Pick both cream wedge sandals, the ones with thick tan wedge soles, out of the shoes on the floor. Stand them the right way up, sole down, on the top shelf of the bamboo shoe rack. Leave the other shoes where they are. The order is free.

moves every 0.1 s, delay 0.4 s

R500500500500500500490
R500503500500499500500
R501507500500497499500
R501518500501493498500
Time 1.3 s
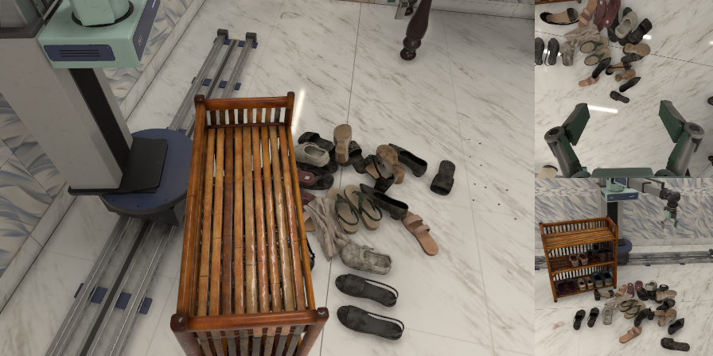C553 R602646527500600500500500600096e577589523

R501531500502488497500
R500545499502484495500
R499556499503480494500
R497563498503478493500
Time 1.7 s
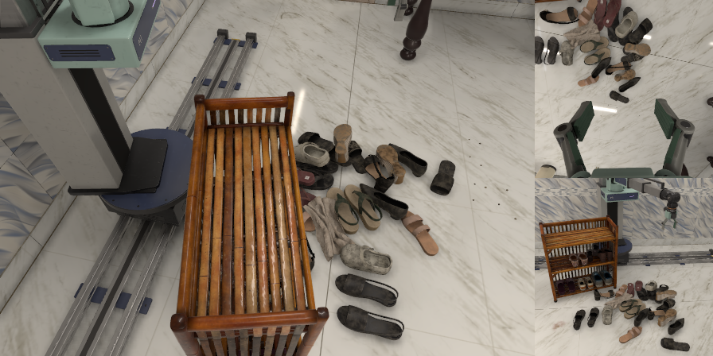C553 R602647527500600500498500600086e577590523

R495567498503476493500
R493568499503476493500
R492568499503476493500
R492568499503477493500
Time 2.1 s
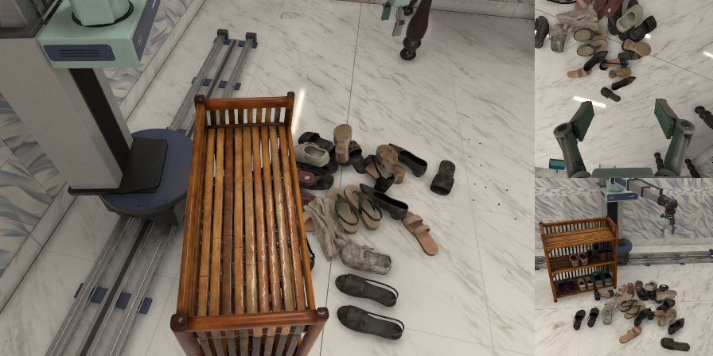C553 R602662527505600503480498598086e575601521

R492568499503477493500
R492568499503476493500
R492568499504476493500
R492568499504476493500
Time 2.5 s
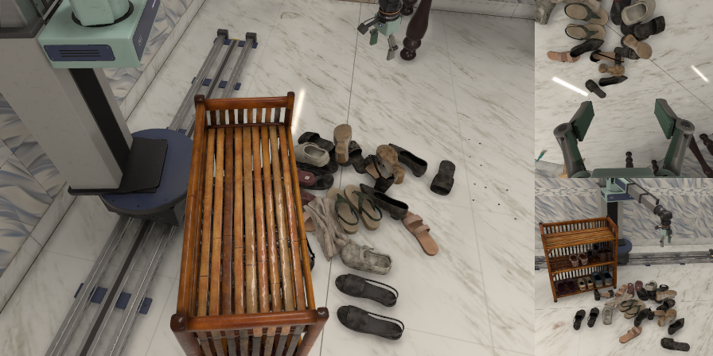C553 R600684527511599509454497589086e570621518

R491568499503476493500
R491568500503476493500
R491569500503476493500
R491569500503477493500
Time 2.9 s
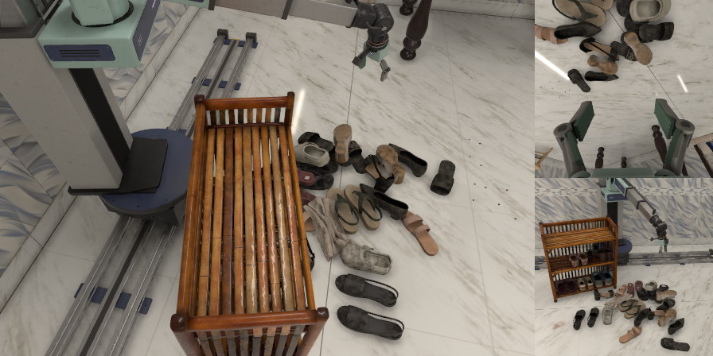C553 R598706527516597516432499573086e565641514

R491569500503477493500
R491568500503476493500
R491568500503476493500
R491568501503476494500
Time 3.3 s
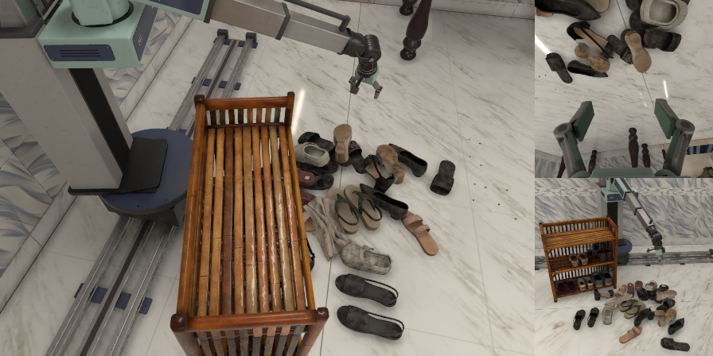C553 R595729527518595524415503552086e562662510

R491569501503478494500
R492570502503480495500
R492571502502484495500
R494567503501489497500
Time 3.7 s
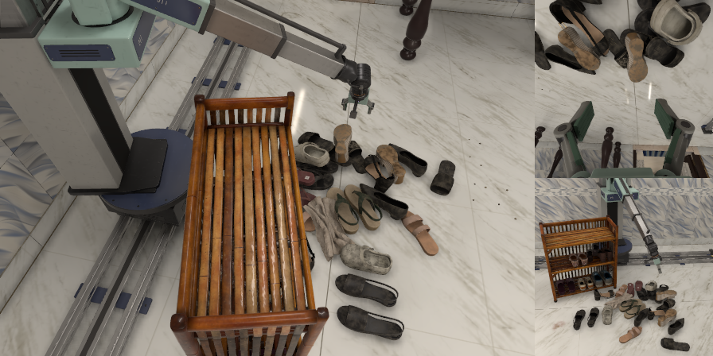C553 R592751527518593532404508528086e560684506

R495562504501494498500
R496550504
R497537504
R498522503
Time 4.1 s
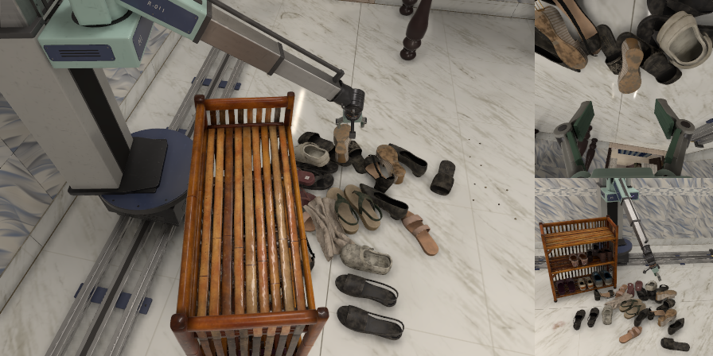C553 R589774527516591539401514507086e560706503

hold
hold
R500501500
hold
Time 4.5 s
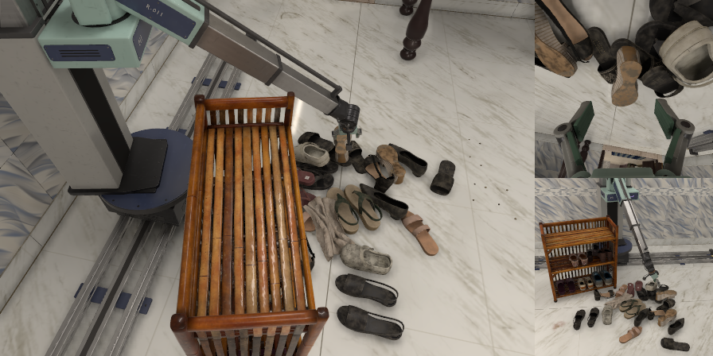C553 R588790529515590540401515504086e560723504

hold
R500501500
R500506500e500506500
R500514500e500514500
R500524500e501523500
R500530500e500530500
R500533500e501532500
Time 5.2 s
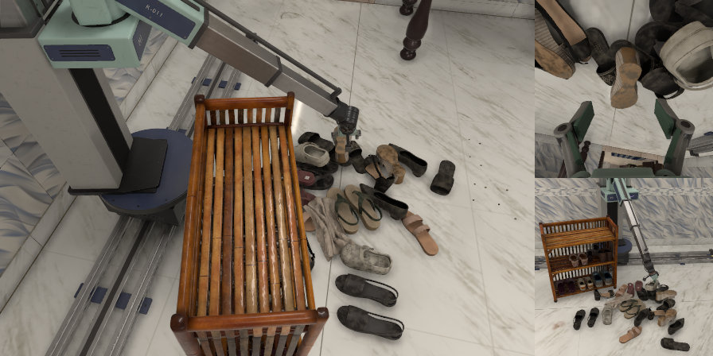C553 R588792529515590540401515504086e560725504

R500530500e500530500
R500523500e500523500
Re500513500
hold
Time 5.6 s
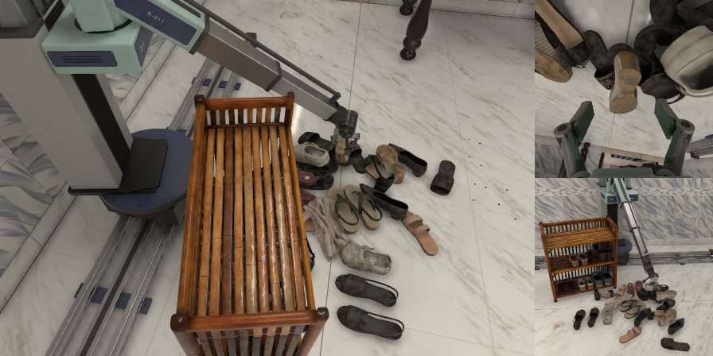C553 R588799529515590540401515504086e560732504

hold
hold
hold
R501507502500499500496
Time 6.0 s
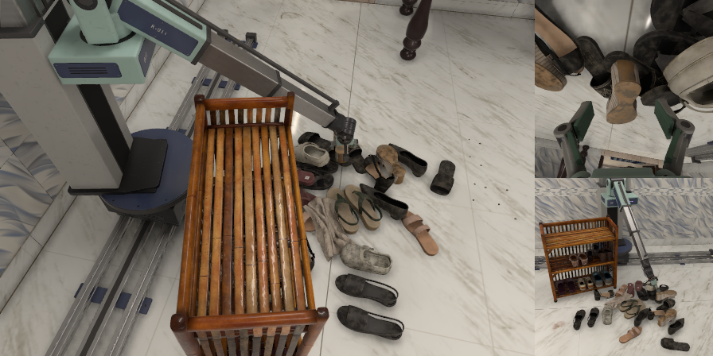C553 R588807529515590540401515504086e560740504

R501514505500499500492
R503528511
R504538515
R505544517499500500500
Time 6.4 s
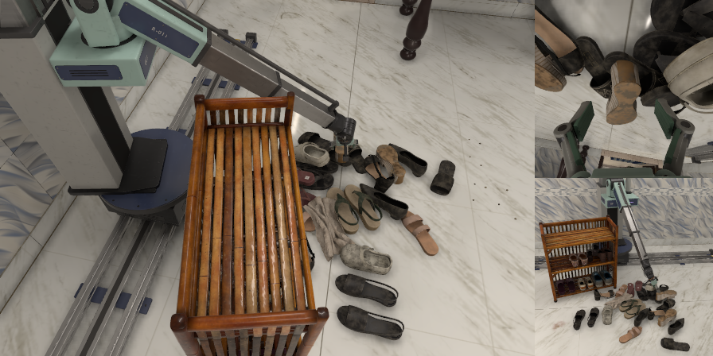C553 R588807529515590540401515504086e560740504

R505543517
R504537515
R503530513
R503520509
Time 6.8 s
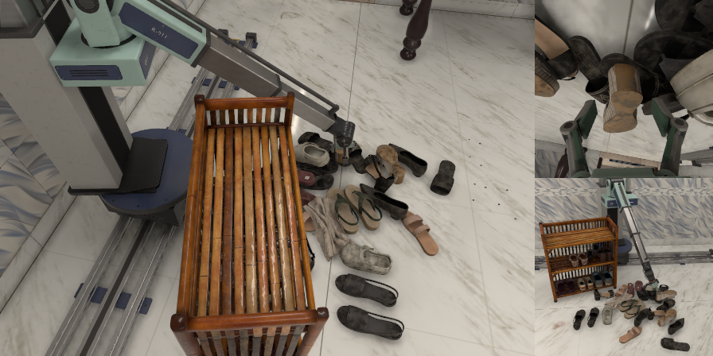C553 R589816532515590540401515503078e561747507

R502514506
hold
hold
hold
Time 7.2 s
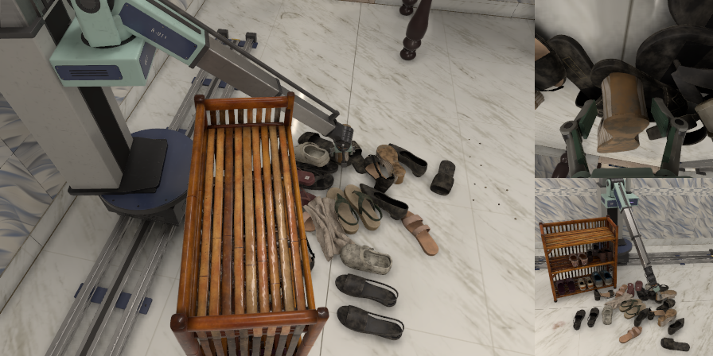C553 R590828537515591539401515503078e563759512

R500500500500500500460
R500500500500500500460
R500500500500500500460
R500500500500500500460
R500501500500500500490
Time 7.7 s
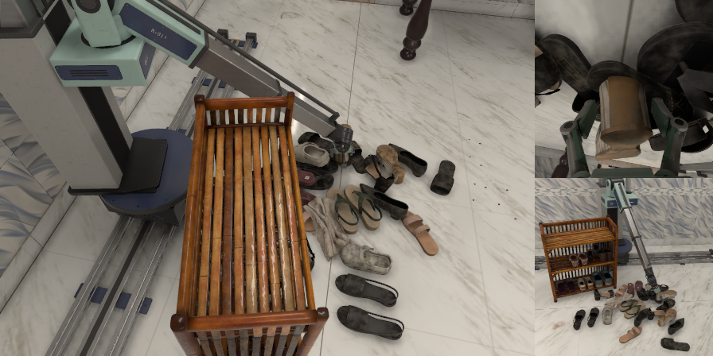C553 R591830538515591539401515503078e564762513

R500500500500499500490
R500500500500499500490
hold
hold
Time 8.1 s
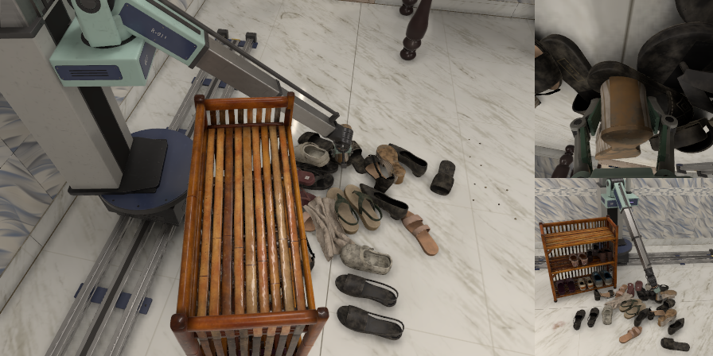C553 R591830538515591539401515503063e564762513

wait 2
R500497501
R500491501501500500500
R500480501
R500467500501501500500
R500453500
R500443500
R500436500
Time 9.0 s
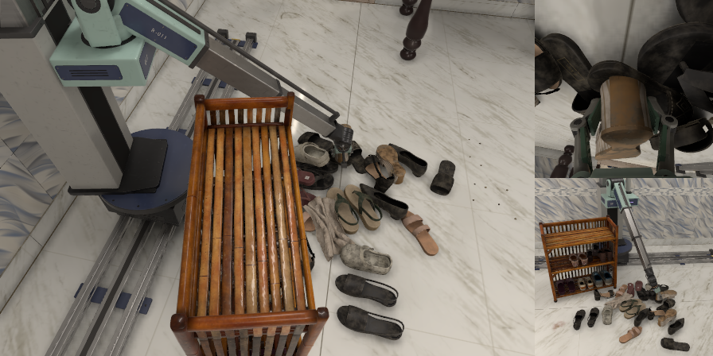C553 R591830538514591539401515502063e564761513

R499434500501500500500
R500432500
R500433500
R500434500
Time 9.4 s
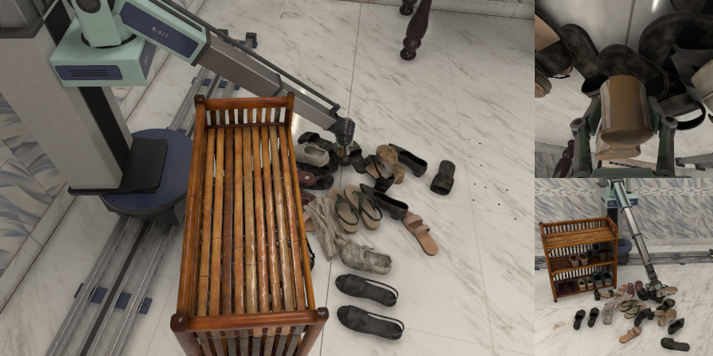C553 R591817538515591539401515503063e563749513

R500437500
R500449500
R500463500
R500480500
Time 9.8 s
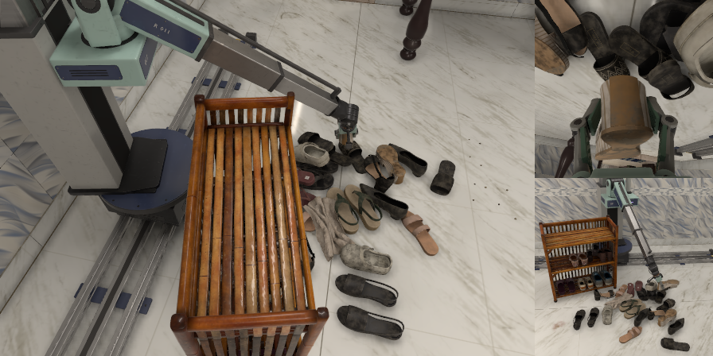C553 R591795538515591540401515503063e562729513

R500490500
hold
hold
hold
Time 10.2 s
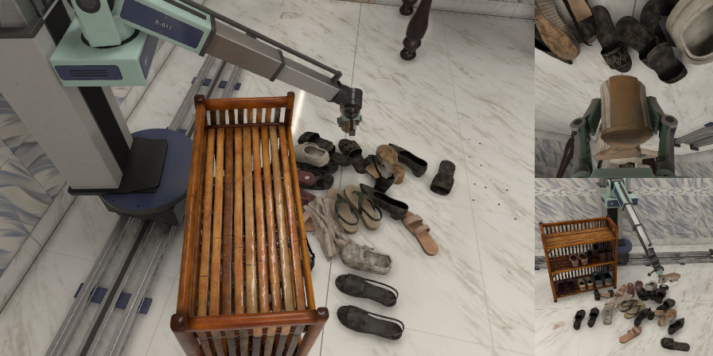C553 R591778538515591540401515503063e561713513

R500492498501500499500
R499484495501501498500
R497468490501502497500
R495454484501502496500
R493442476501503495500
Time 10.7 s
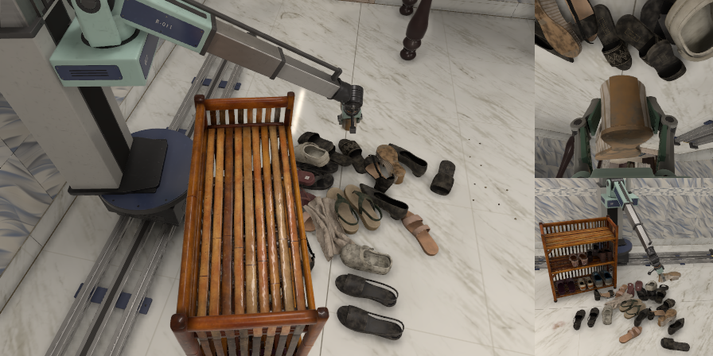C553 R591775538515591540401515503063e561711513

R492435469501504494500
R489434462501505494500
R488435457500506494500
R486439452499506494500
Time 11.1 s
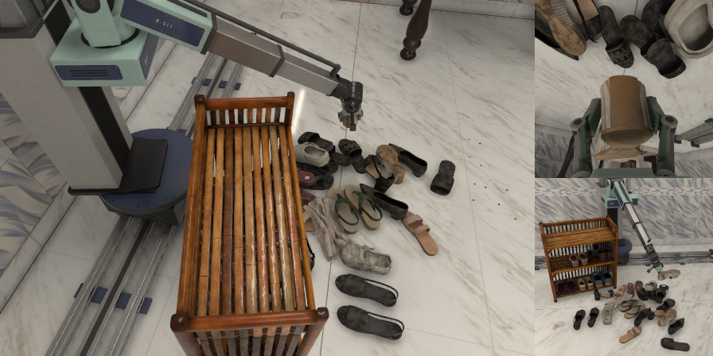C553 R590767536518590540402517505063e558704510

R485441449497506494500
R483444445493505495500
R483446443489504495500
R482449442486503495500
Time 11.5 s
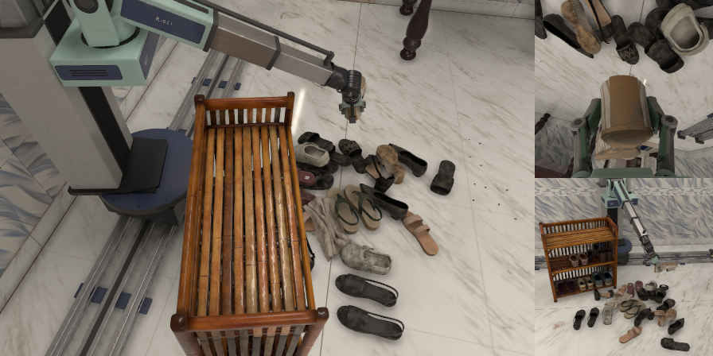C553 R587746524525588539403524510063e550685500

R481450440483502495500
R480452439481502496500
R479452437480503496500
R479454436480503496500
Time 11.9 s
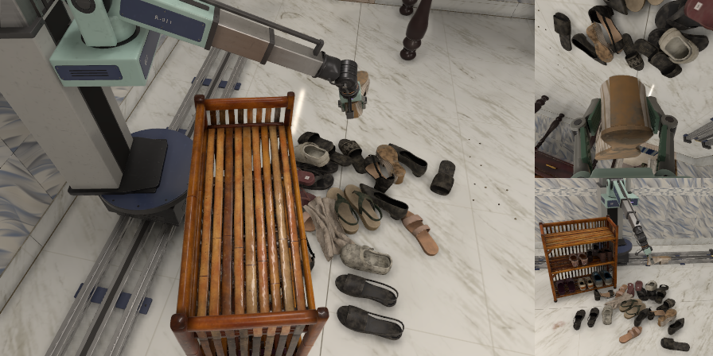C553 R581728507533589532406530513063e539667489

R478455435480504496500
R478456434479504496500
R477457435479505497500
R477458434479505497500
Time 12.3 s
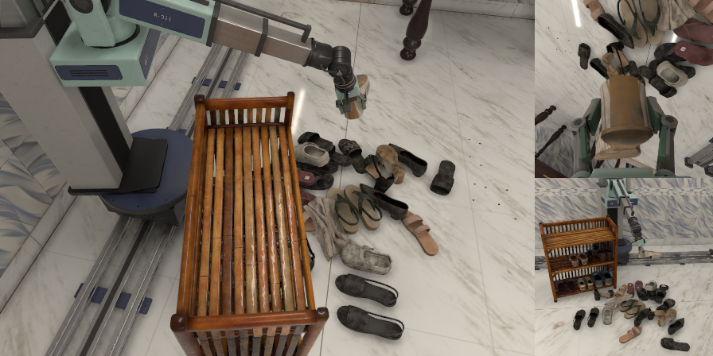C553 R575712487538592513407537509063e530652481

R476459434479506498500
R475460433479506498500
R474461433479507498500
R474462432479507498500
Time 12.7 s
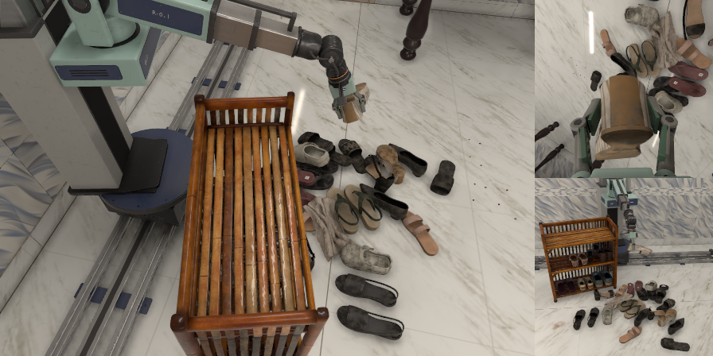C553 R567697466541591490409542504063e520639474

R473463432479508499500
R472464432478508500500
R471465432478508500500
R470466432479509501500
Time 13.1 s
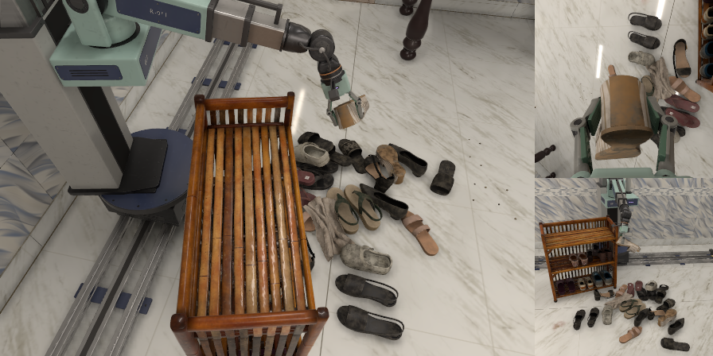C553 R559684445541585467410544500063e511631468

R469467432479509501500
R467468432479509502500
R466469432479509502500
R465470432479510503500
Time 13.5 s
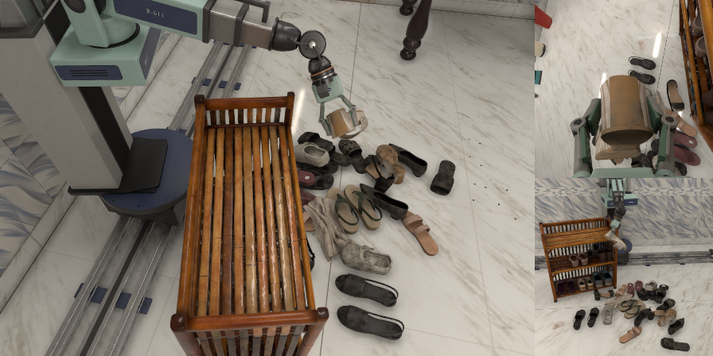C553 R549672423538574444410544497063e504626460

R464471432479510504500
R462473432480510505500
R460475433480510506500
R458478434480510506500
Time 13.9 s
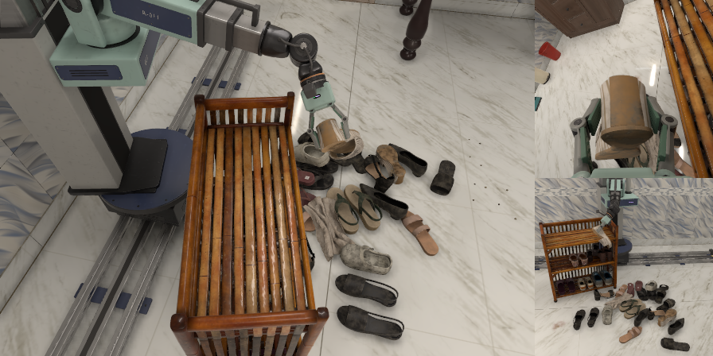C553 R538662401530560426409541496063e498624451

R456480435480510507500
R453483437481510508500
R451485438482510509500
R448489441483510510500
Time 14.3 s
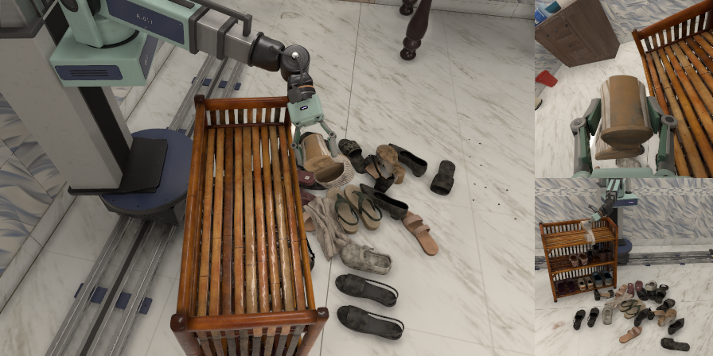C553 R526653379518543411406535498063e493625440

R445494444483510511500
R440501449484509513500
R438506455486508514500
R439512463488507514500
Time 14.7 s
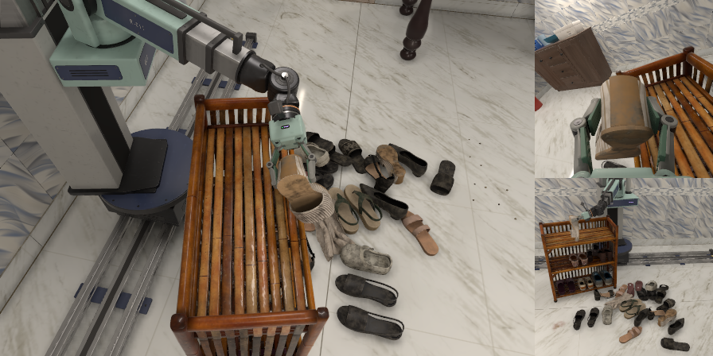C553 R510647358505524403404527502063e487629426

R443515471490506513500
R455514480492505511500
R467511487495503508500
R482507493
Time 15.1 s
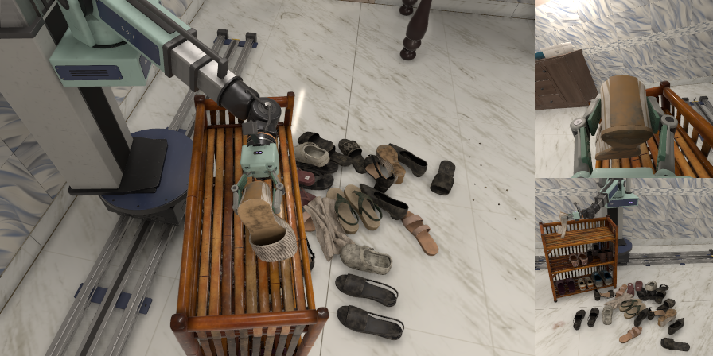C553 R491646341493506400401514508063e477636414

R491503497499501502500
hold
hold
R500500500
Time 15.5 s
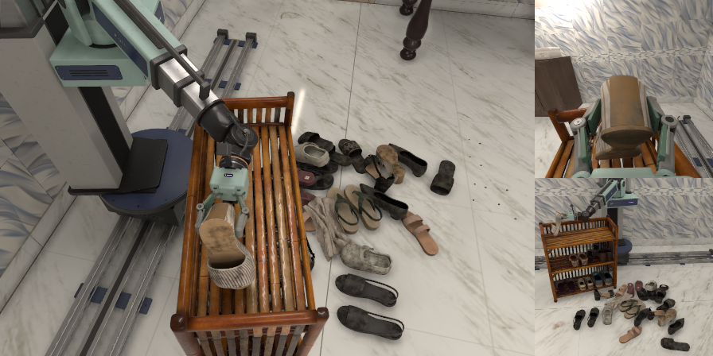C553 R475650334487495401401502513063e466645407

hold
R501501502
R501502505
R503505512
R503509520
R504512528
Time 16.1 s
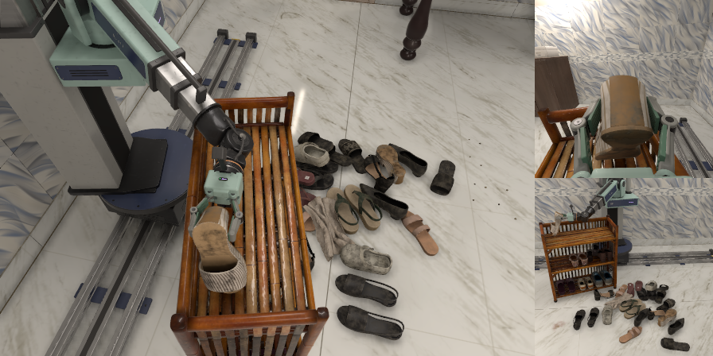C553 R473651333487494401401500513063e465646406

R504514532
R505516534503500500500
R505517533508500500500
R505517531514500499500
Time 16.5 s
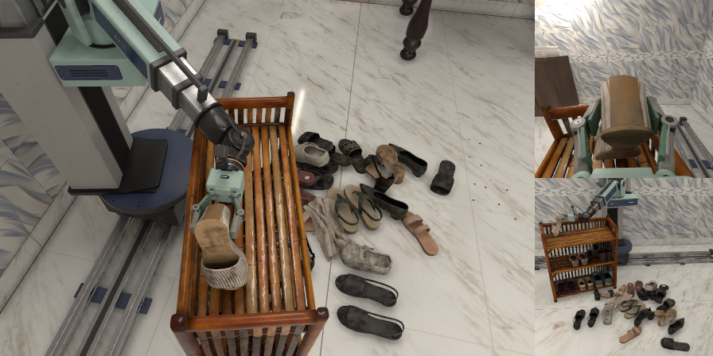C553 R474653336487494401401500513063e465647409

R504513529518499499500
R504512529521499498500
R503513528523498498500
R503515529524498497500
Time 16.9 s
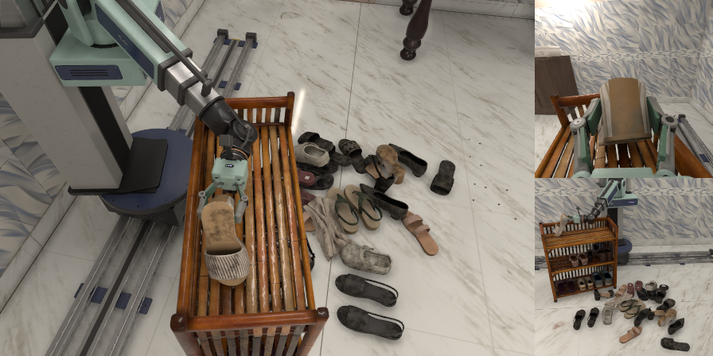C553 R475657347487495401401501513063e466650418

R502518530525497497500
R502522531525496497500
R501527532524495498500
R500531530521495498500
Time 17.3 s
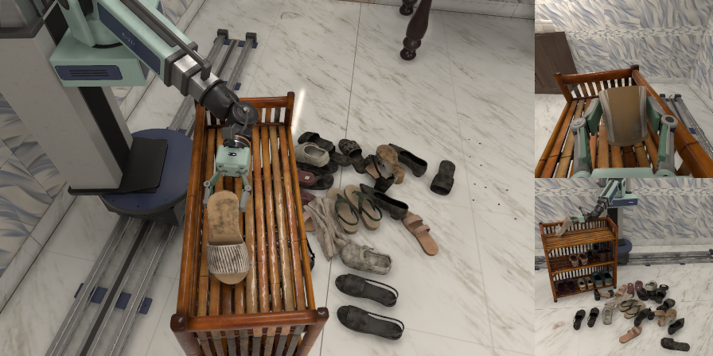C553 R477661356487516402401500513063e466643426

R499536528518495499500
R498536523514496500500
R498532517510498500500
R499524512506499500500
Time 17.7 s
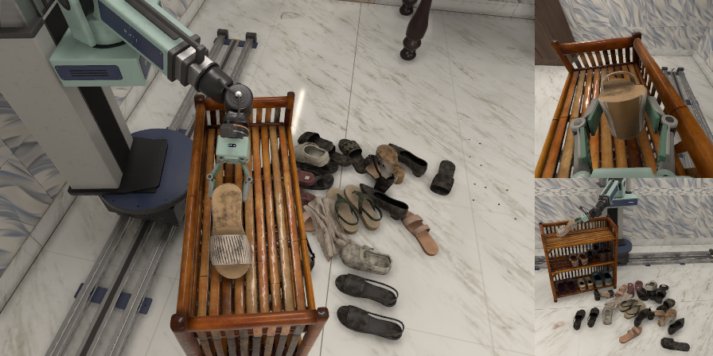C553 R477668366492542410400500509063e463637432

R500517507503499500500
R500510504
hold
hold
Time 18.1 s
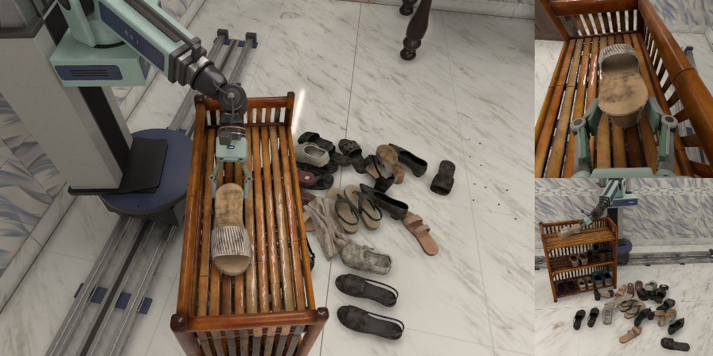C553 R477679374497556417400500504063e460639435

hold
R500505500502500502521
hold
hold
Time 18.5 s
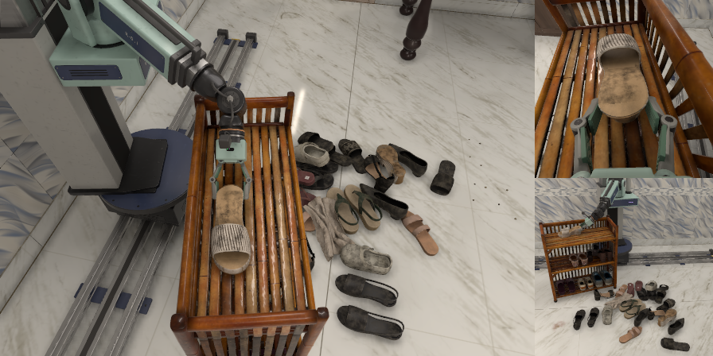C553 R477682376498557418400501504062e459641436

hold
hold
hold
hold
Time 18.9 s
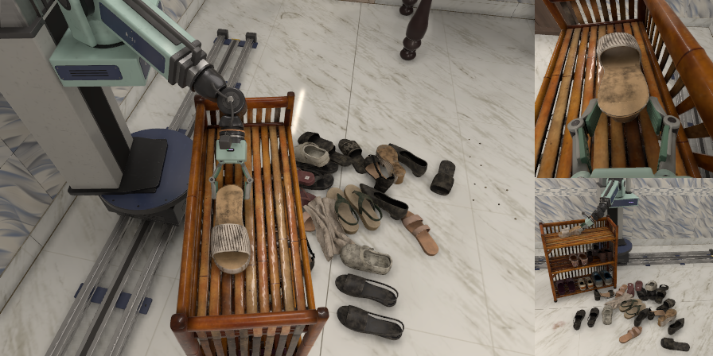C553 R477684376498558419400501504075e459641436

hold
R500498501502500500500
R501495502504500500500
R500491504509500500500
R500486505514500499500
R501480507519500499500
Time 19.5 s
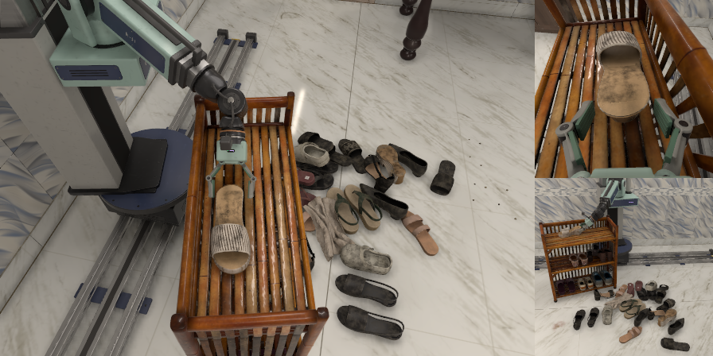C553 R477684376497559419400500504083e460641436

R504475509521500499503
R512470511519499500500
R521466513516499500500
R534465516512499499500
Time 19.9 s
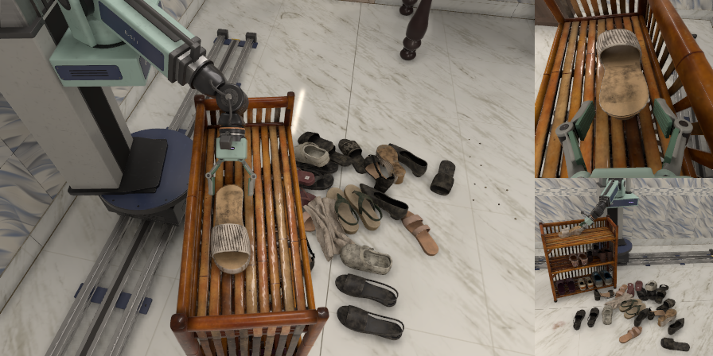C553 R477681377497565424400500504083e460636434

R546466519510498499500
R556473523509497499500
R562480526509497499500
R565489529509496499500
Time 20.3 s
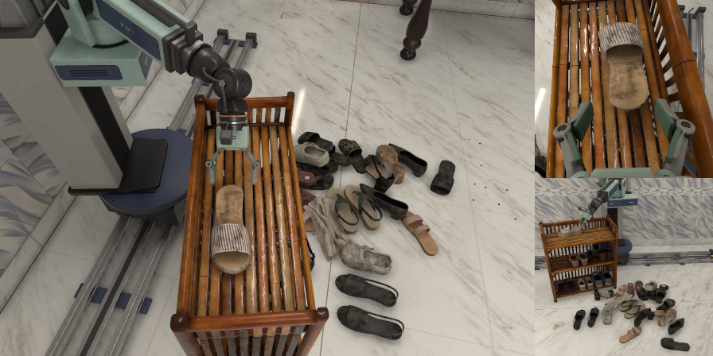C553 R480672380498580440400500503086e462623430

R567496531510496498500
R567502532510496498500
R567506532510496498500
R567509532510496498500
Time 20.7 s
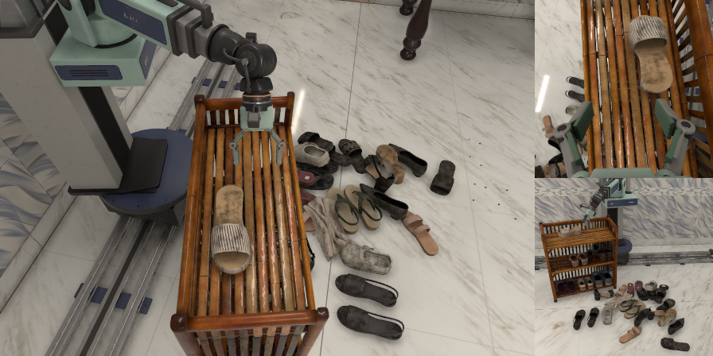C553 R496663387500586449400501501086e476612430

R567511533510496498500
R566513533510496498500
R565515533511496498500
R565517533511495498500
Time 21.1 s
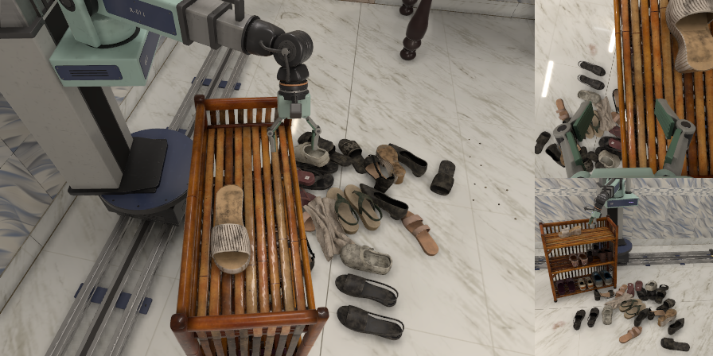C553 R518662397504591459400502497086e494610432

R565519533511495498500
R564520533510495498500
R564520533510496498500
R563521533510496498500
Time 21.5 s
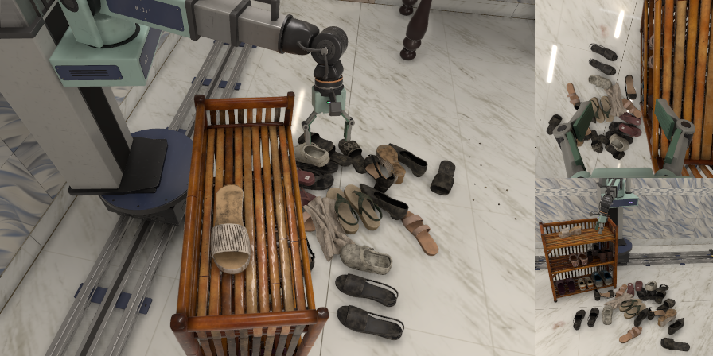C553 R540666407507595469400505493086e513611434

R563523534510496498500
R563525533510496498500
R563525533510496498500
R562526533511496498500
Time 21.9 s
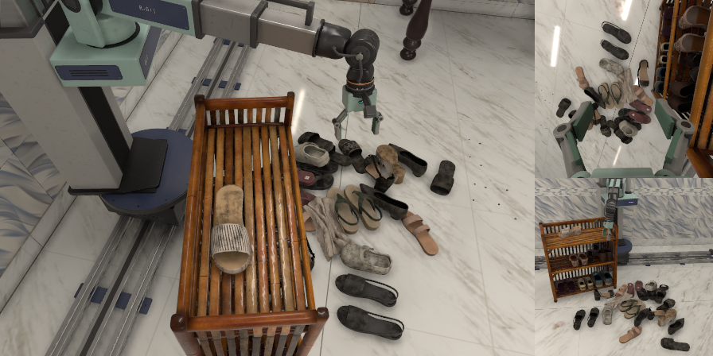C553 R561672418510598481401508488086e532615437

R561527533511496498500
R560528533510496498500
R560529533510496498500
R560530533510496498500
